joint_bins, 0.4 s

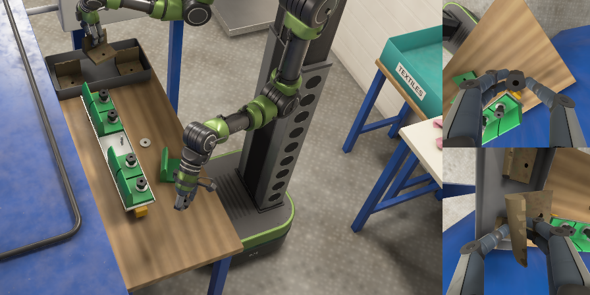R joints 14 9 98 -27 -89 -126, 517 -369 1029, -4 12 -99, -30 94 13, 16, tips 0 -17 144, 12 16 146, -12 16 147. L joints 18 -5 112 -16 -70 -156, 461 378 1019, 0 0 -100, 74 67 0, 25, tips 0 22 145, 12 -19 146, -12 -21 146. Torso joints 816. Base. Camera 872 1172 2438, -33 -52 -79, -91 41 11

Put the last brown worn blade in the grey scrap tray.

136 130 77 120 164 163 2 128 128 128 128 128 128 128 128 128 128 128 128 128 128 128 21 128 128 128 128 128 128 128 128 128 128 128 128 128
